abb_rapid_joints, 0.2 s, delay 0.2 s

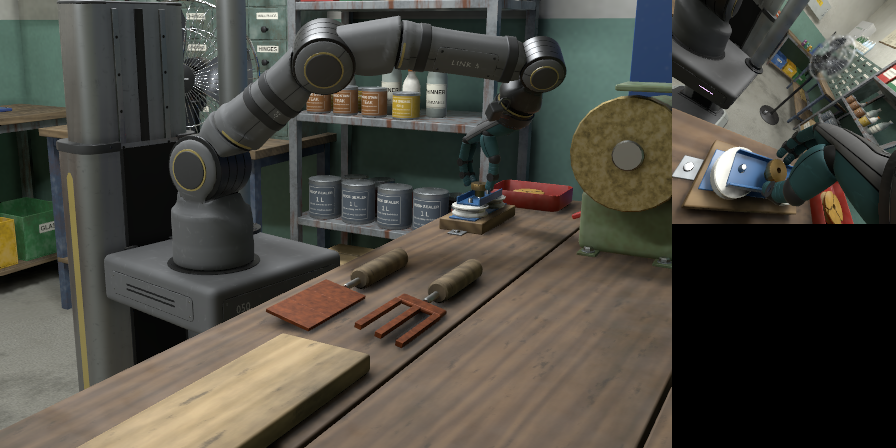R joints -12 43 37 62 8 100 -117, 377 290 68, 0 0 -100, -95 31 0, 34, tips 12 16 104, 18 62 105, 3 63 105. Torso joints 393. Base. Camera 1025 -797 312, -64 73 -25, 75 66 0
MoveAbsJ [-11.7,42.9,37.5,62.1,7.9,99.7,-117.0], vmax, fine, tool0;
g_MoveTo 33.8;
Set_thumb [12.4,16.1,104.4];
Set_index [18.1,62.3,105.1];
Set_middle [3.5,62.8,105.4];
Set_torso [393.2];
Set_base [0.0,0.0,0.0];

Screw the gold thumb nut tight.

MoveAbsJ [-11.5,42.8,37.4,62.3,8.1,99.3,-116.6], vmax, fine, tool0;
g_MoveTo 8.3;
Set_thumb [13.5,28.2,102.5];
Set_index [17.2,54.6,103.7];
Set_middle [3.5,56.1,104.2];
Set_base [-0.1,0.2,0.0];
